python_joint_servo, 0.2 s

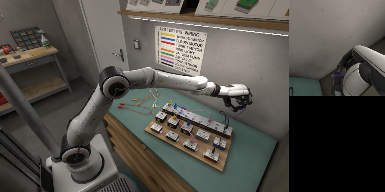R joints 11 33 80 -102 30 77, 870 -273 189, 32 -51 -80, 81 -30 51, 0, tips 22 53 155, 27 79 158, 9 64 88, -14 61 79, -32 60 72. Torso joints 479. Base. Camera 159 -499 731, 38 70 -60, 85 -52 -7
arm.servo_j([0.194, 0.582, 1.396, -1.779, 0.521, 1.347])
arm.gripper.move(0.000)
arm.move_thumb(0.022, 0.053, 0.155)
arm.move_index(0.027, 0.079, 0.158)
arm.move_middle(0.009, 0.064, 0.088)
arm.move_ring(-0.014, 0.061, 0.079)
arm.move_little(-0.032, 0.060, 0.072)
torso.move(0.479)
base.move(0.000, 0.000, 0.000)

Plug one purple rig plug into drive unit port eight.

arm.servo_j([0.237, 0.695, 1.230, -1.461, 0.506, 1.281])
arm.move_thumb(0.027, 0.075, 0.143)
arm.move_index(0.030, 0.058, 0.144)
arm.move_middle(0.009, 0.065, 0.088)
arm.move_ring(-0.014, 0.061, 0.078)
arm.move_little(-0.032, 0.060, 0.071)
